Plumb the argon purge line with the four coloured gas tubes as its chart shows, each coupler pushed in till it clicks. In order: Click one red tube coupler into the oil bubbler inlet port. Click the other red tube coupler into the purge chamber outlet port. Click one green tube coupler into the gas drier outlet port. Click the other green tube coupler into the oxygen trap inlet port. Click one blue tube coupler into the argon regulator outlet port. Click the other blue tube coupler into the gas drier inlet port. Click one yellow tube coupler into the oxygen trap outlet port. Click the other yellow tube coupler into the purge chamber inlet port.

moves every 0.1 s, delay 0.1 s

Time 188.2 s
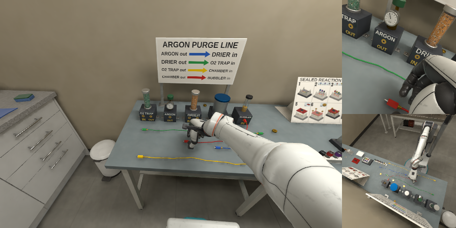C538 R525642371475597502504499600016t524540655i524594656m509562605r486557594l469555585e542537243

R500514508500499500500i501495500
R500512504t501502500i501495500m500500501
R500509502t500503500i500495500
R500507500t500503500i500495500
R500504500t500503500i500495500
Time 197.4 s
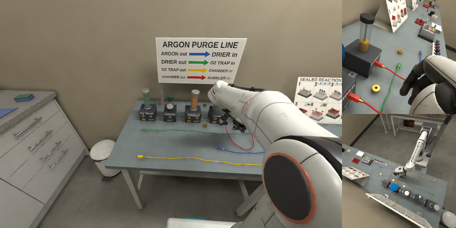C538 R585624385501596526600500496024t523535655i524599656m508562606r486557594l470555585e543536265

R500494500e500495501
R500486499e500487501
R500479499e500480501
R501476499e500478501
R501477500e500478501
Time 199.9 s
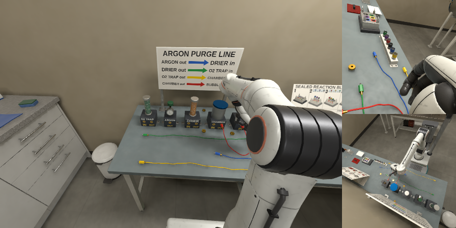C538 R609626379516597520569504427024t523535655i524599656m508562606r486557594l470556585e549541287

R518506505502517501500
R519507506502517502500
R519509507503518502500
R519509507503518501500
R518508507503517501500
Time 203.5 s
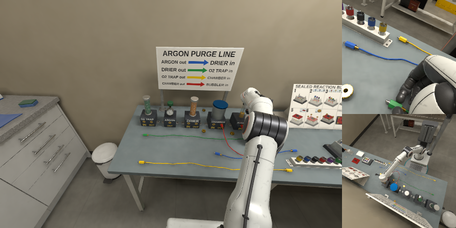C538 R637661390526595515501515401000t524549656i526579658m509561605r486557594l470556585e572572322

Rm500500497l500500497
Rt501505498i501494497m500500496r500501497
Rt501506498i501494497m500500497r500500497l501501498
Rt501507497i501493497m500500497l501501498
Rr500501498l500501498
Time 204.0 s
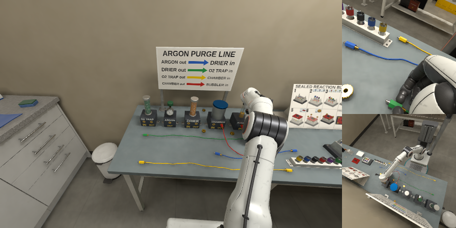C538 R637661390526595515501515401000t524550655i526577657m509562601r486558590l470556581e572572322

R499495499500499500500
R499490499500498500500t501509496i502492496m500500498r500501498l500500499
R497485499500495500500i502491495l501500498
R495483499500492500500t501510496m500501497r499501497l501500497
R491482499500489500500t501511495i502490494m500500496r499501496l500501497
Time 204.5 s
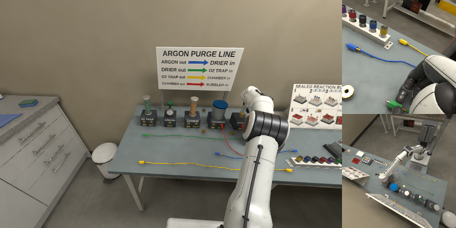C538 R636656390525595517509515402000t525550655i527577657m509562597r486559586l470557578e571569320

R486484498500486500500m500500496r500501496l500501497
R478486497499484500500t501512495i502489494m500501496r500501497
R470489496498483500500t501512494m500501498
R462492497498483499500t501513494i501488493
R458495496498483499500i501487493m500500501
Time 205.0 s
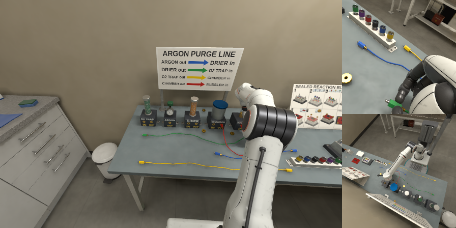C538 R625650390520596522535514407000t525550655i528577657m509563592r486560582l469558575e561556311

R455496496498483499500t501514493r500500501
R455496496498483499500t502515493i503486492
R454496496497482499500t502516492i503485491
R454496496497482500500
R455497496498483500500
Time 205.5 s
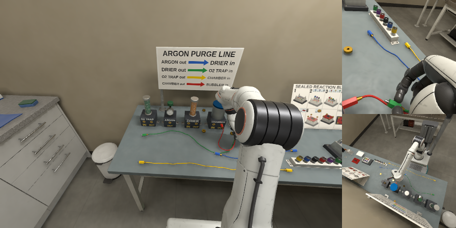C538 R598648388514596524566509426000t524550656i535575657m509563593r486560583l469558575e549547299

R456497496498483499500t502518491i494486492m500500499r500500499
R456497496498483499500
R456496496499483499500t503519490r500501498l500501499
R456497496499482499500
R455497496499482499500t505520489i493486491m500500499
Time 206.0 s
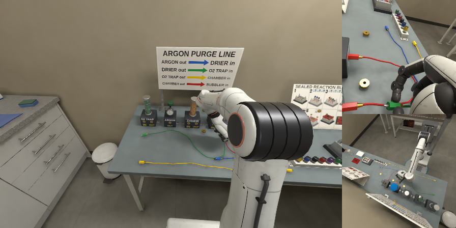C538 R576647386510596525585505448000t522550656i536574656m509563592r486560582l469559574e541541289

R457498497499483499500
R459499499499483499500t507521488i496483489m500501498r499500499l501500499
R462501501499482500500i500480487
R465502502500483500500
R472502503500486500500t505521489i504479485m500500499r500501498l500500499
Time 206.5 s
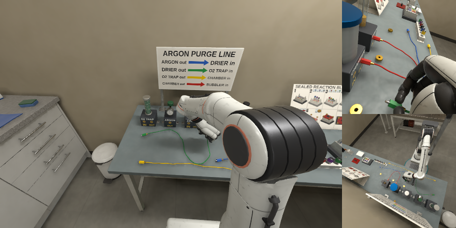C538 R553647386505597525598501479000t522551655i527577658m509564590r485560581l469559573e537539282

R479502503500489500500
R485502503500491500500
R490502502500494500500t504517492i504482488m500500499l500501500
R495501500500497501500t503512495i503486491m500501498r500501498l500501499
Rt503509496i503488492r500501499
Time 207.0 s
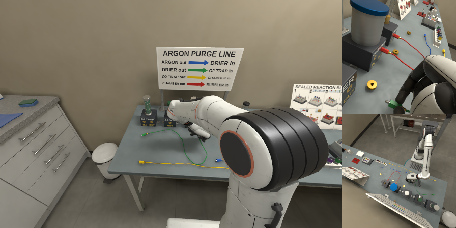C538 R543648388502597525600499495000t521550655i526577658m509564589r486561579l468560572e535539281

Rt502509496l501500500
Rm500499501
hold
hold
hold
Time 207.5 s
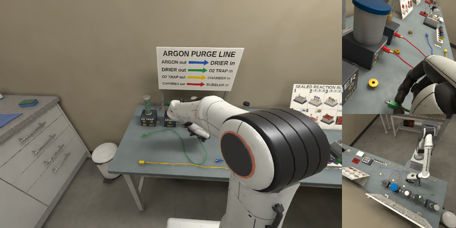C538 R543648388501597526600500496000t522550655i528576658m509564588r486562579l468560571e536539281

R502499500
Rt500510496
hold
hold
hold
R501501507500502500500
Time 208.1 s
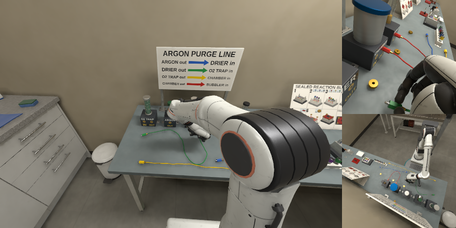C538 R543648388501597526600500496000t521550655i528576658m509564588r486562579l468560571e536539281

R501503517500505500500
R501505525500507500500
R501505527499507500500t501511495i501487491r500500501
R502504526500506500500t502513494i502485489
R502503522500504500500t502515493i503482487
